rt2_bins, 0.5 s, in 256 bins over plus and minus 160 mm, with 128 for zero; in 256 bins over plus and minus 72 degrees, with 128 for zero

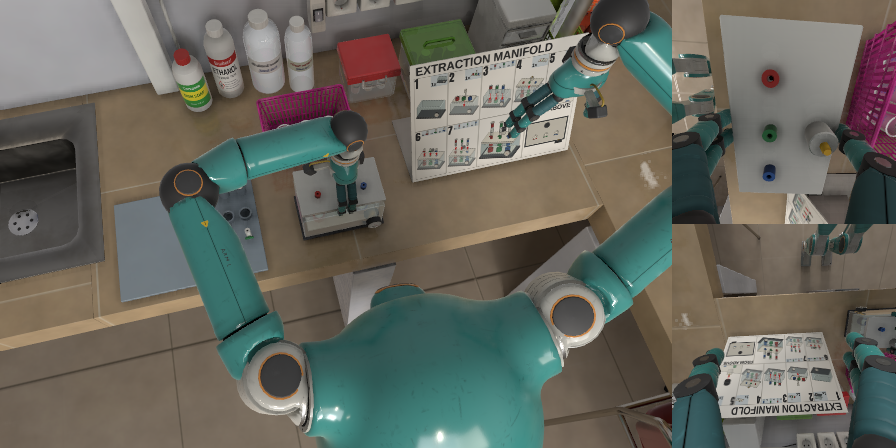R 386 -334 386, 0 1 -100, 0 100 1, 126, tips 0 -75 146, 12 74 147, -12 74 147. L 469 33 134, 6 4 -100, 100 0 6, 104, tips 0 62 146, 12 -59 147, -12 -59 147. Base. Camera -47 169 1156, 38 -10 -92, -23 -97 1

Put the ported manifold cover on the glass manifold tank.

0 128 128 128 128 128 128 0 128 128 128 128 128 128 128 128 128 126 127 119 127 129 128 74 128 128 128 128 128 128 128 128 128 128 128 128
